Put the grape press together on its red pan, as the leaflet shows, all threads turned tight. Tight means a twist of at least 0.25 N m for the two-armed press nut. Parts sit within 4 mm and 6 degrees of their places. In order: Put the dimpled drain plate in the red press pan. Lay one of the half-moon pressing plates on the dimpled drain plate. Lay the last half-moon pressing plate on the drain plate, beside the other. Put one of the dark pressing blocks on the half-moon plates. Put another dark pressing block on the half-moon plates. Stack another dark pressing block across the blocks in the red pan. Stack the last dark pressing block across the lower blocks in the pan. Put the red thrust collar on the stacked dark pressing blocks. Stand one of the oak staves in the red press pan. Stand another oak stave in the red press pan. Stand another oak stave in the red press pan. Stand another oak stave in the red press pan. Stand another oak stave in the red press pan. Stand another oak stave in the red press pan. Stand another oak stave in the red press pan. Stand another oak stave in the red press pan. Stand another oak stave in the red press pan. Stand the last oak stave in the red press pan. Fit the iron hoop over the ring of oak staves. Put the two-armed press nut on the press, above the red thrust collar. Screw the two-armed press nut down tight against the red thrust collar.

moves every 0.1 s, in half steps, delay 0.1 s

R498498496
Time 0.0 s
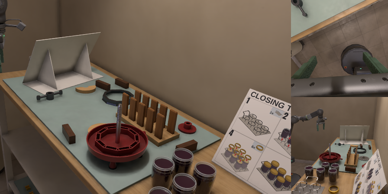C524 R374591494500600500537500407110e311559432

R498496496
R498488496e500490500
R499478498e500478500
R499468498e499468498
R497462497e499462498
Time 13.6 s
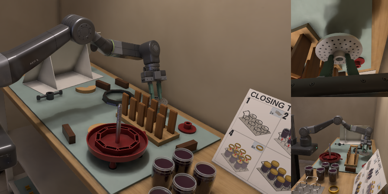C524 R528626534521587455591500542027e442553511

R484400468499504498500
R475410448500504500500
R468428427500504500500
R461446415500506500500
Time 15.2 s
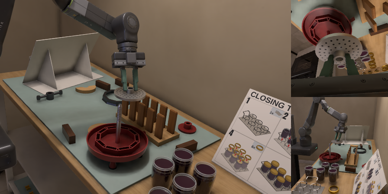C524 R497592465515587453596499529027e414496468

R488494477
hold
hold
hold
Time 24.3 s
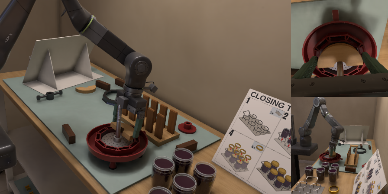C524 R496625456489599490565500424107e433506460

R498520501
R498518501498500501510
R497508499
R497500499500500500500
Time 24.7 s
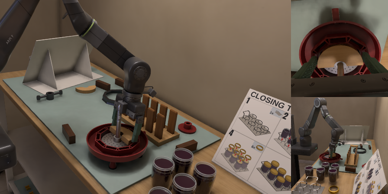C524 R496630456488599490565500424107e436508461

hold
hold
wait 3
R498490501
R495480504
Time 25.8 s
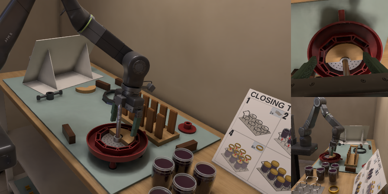C524 R493625461488599490564500423110e432505462

R450504602504534498500
R452508601501536497500
R453510597501538497500
R455510593503538497500
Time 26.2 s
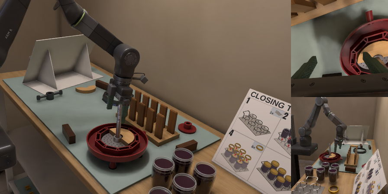C524 R484625482488599494544499410110e425503471

R458510590503538497500
R459510587503538497500
R460508585503538497500
R461508582501538497500
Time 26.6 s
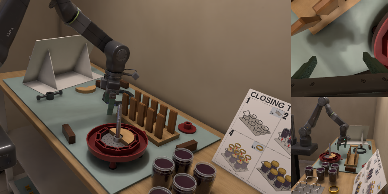C524 R475627502490599498517500401110e420503479

R461510582501538497500
R463510581500538496500
R462508579500538496500
R462508579501538497500
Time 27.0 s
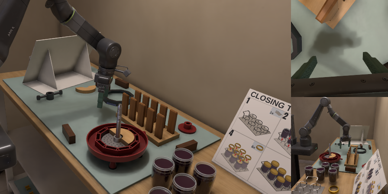C524 R468630520492600500489499401110e416505488

R462508579501538497500
R463510581500538496500
R461510582500538496500
R460510583499538498500
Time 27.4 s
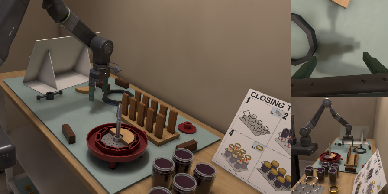C524 R460632538495600502461500408110e411507497

R460508585499538498500
R459510587498538496500
R456510591498538496500
R456510595499538498500
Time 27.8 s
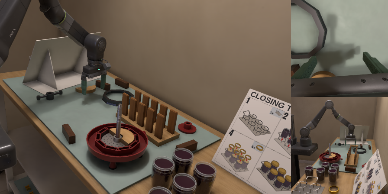C524 R453634554497600501440499420110e406512507

R456510595499536498500
R456512591499532498500
R464508572499522498500
R476504550500512500500
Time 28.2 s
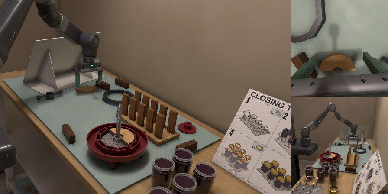C524 R442637577500600500419500442110e400521518

R489500524
hold
R501498497502500499500
R500498496
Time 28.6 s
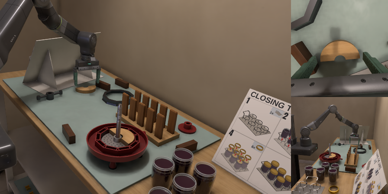C524 R439638585500600499416499446110e398524522

hold
R500500496
R503512492
R507524486
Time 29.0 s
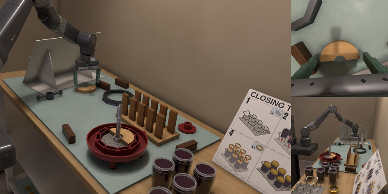C524 R439638584500600500416500446110e398524522

R506528489
R503524492
R498516501
R494508507
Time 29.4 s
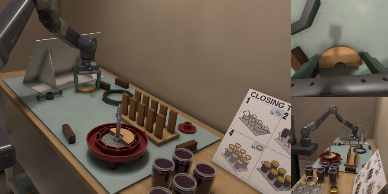C524 R440643583500600500416500446110e400526523

hold
hold
R499496498501500502492
hold
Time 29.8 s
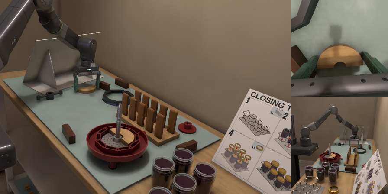C524 R440645584500600500416500446110e399527524

hold
hold
hold
hold
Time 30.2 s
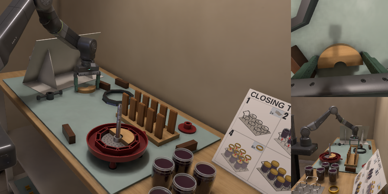C524 R439645584499600500416499446108e400527524

hold
R501498497502500499491
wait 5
R500498496
hold
hold
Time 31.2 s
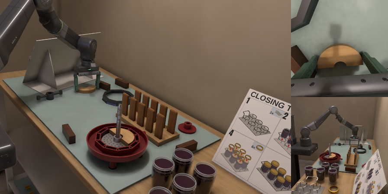C524 R440645584499600500416500446107e400527524

hold
R501490497
R501482497
R499468498
R500458491
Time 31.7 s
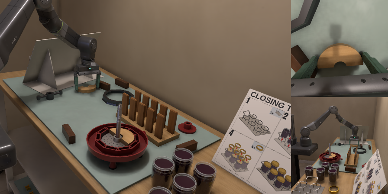C524 R440643584500600500416500446107e399526523

R505464461500506500500
R511478425500514500500
R517484403501520502500
R518484396503522501500
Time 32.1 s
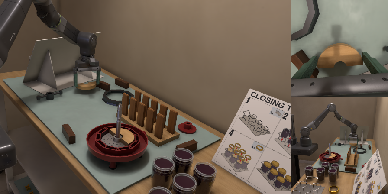C524 R441637576500600501413500450107e399519517

R517484394503524501500
R517484393501526502500
R517484393501526502500
R517484394503528501500
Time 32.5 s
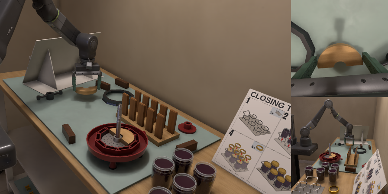C524 R445633554499600503406500467107e401508504

R517482394503530501500
R517482394502530499500
R517484394502530499500
R517484394502530499500
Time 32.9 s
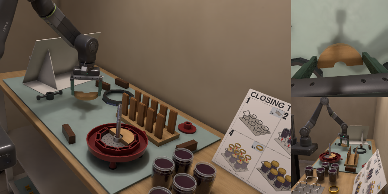C524 R448630531499600505401500488107e403500491

R518484396503530501500
R516484397503530501500
R516484395502530499500
R517484394502530499500
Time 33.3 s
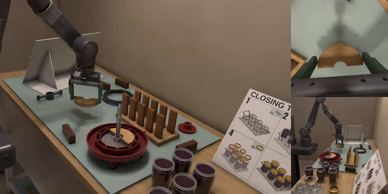C524 R452627509500600508401499511107e403494478

R517484394502530499500
R517484394502532499500
R516484397501532497500
R518486396501530497500
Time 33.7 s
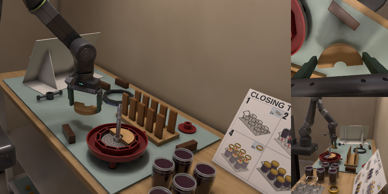C524 R455624489502600509405499530107e402490465

R518486396501528497500
R520484395501528497500
R525484397501528497500
R536484402502526499500
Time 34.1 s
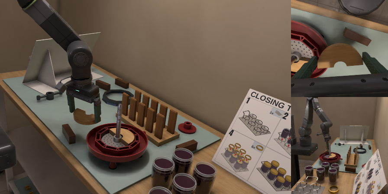C524 R460621464506599511415500553107e401488454

R556486417502524499500
R576490439501524497500
R589502474499522498500
R590514502499520498500
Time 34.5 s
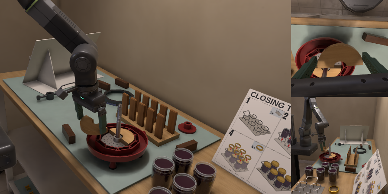C524 R471618446509599511427499568107e406489447

R564528512499514498500
R532532508501508497500
R510520502
hold
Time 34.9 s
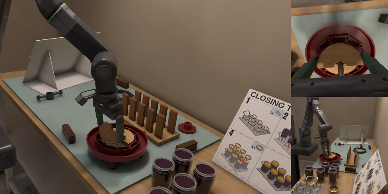C524 R485624446511599510435500576107e419495449

hold
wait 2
R496498502
R495498504
hold
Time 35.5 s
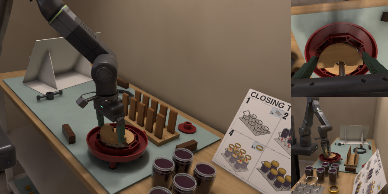C524 R485624446511599510435500576107e419495449

hold
hold
R502504504
R504510509500498500500
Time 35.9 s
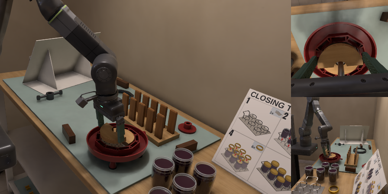C524 R485624447511599510435500576107e419495449

R503516507
R501518502
R498518501
R497516499500500500510
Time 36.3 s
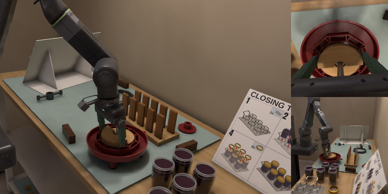C524 R486628448511599510434500575107e422497450

R498510501
hold
hold
hold
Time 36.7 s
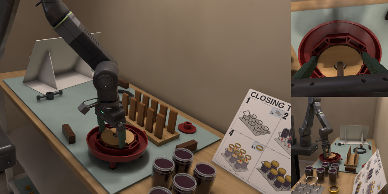C524 R486630448511599510434500575107e424498450

hold
hold
R497498499
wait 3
R498490501
R498480496
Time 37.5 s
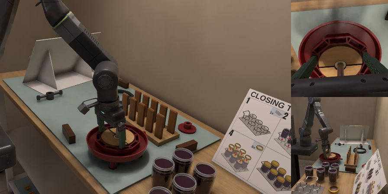C524 R486630448511599510434500575110e424498450

R510476474501490497500
R526476449501478497500
R545476433502466499500
R562472432502456499500
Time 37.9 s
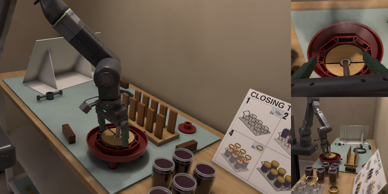C524 R489626442511599512429500570110e423497447

R582474453504450498500
R594478485504448498500
R597486519501444497500
R595494544501442497500
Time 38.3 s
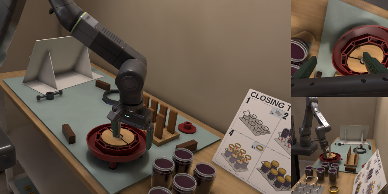C524 R503621432508598517411499545110e433503440

R591498559504442498500
R588498562504442500500
R588498562504444500500
R587500560504446498500
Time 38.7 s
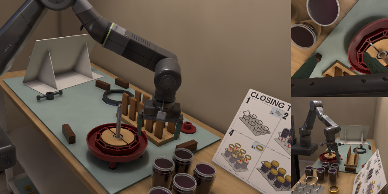C524 R524620441500598520400499504110e447516444

R587504560504448498500
R586514559504450500500
R577534552504454500500
R564552542504462498500
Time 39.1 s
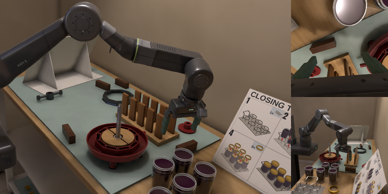C524 R546621456489597521409499459110e462538451

R538554527502478499500
R514544513502490499500
R501522502501498497500
hold
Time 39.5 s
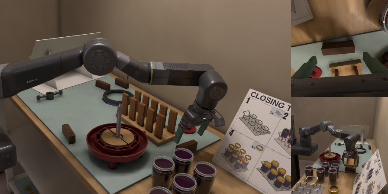C524 R555632462485597520418499443110e471561455

hold
R498498501
hold
R498500501
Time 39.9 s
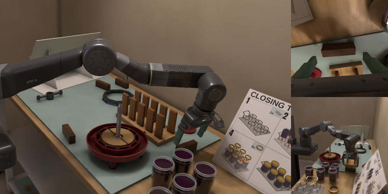C524 R555634462486597520418500443110e471560455

R498512501
R499528503
R499534503
R496530502
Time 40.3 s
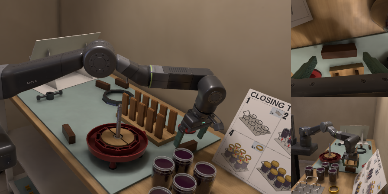C524 R555637462486597520418500443110e472563455

R496522500
R496514500
R498506501
hold
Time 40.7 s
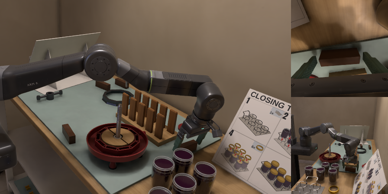C524 R555642462486597520418500443110e473565455

hold
R496498500498502501471
hold
hold
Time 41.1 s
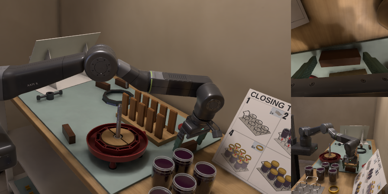C524 R555643463486597520418499443110e473565455

hold
hold
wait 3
R498490501
R498480501
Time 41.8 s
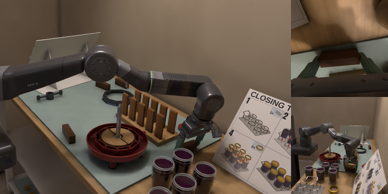C524 R555643463485597520418499443091e473566455

R497466499
R493454499
R473444494500498500500
R449442487500496500500
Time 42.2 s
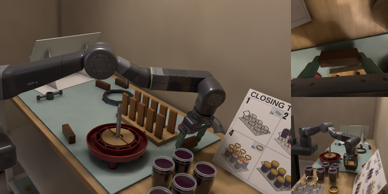C524 R555637462486597519418499443091e472562455

R424446481
R409458476500496500500
R402468475500494500500
R401472473500494500500
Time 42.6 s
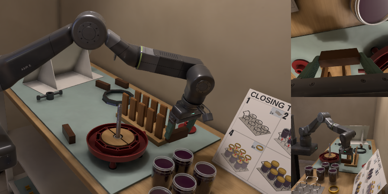C524 R541626459486597519419500441091e462537453

R399474474500494500500
R399474474498494501500
R400476476499494503500
R402478475
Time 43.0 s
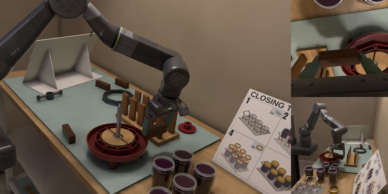C524 R520621453485597519422500438091e448518450

R404486474500496500500
R411494475500496500500
R434508483
R461520491
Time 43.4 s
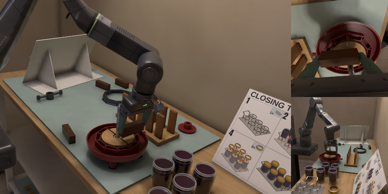C524 R500618448485597518424500435091e435505447

R483516496
R494504501500498500500
hold
hold
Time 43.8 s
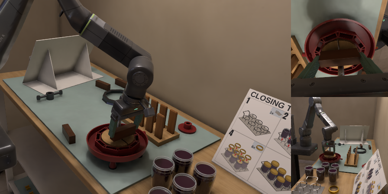C524 R495621447484597518424500435091e434504447

R496504502
R493512503
R493516503
R496514502500500500514
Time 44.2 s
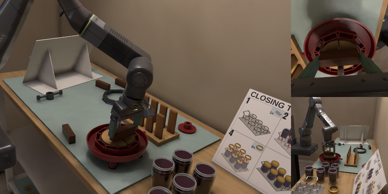C524 R495623447484597518424500435091e435505447

hold
hold
hold
hold
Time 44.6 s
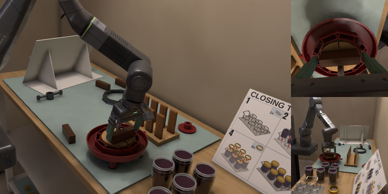C524 R495625447484597518424500435105e436506447

hold
R498490501500500500505
R496478502
R494458501500496500500
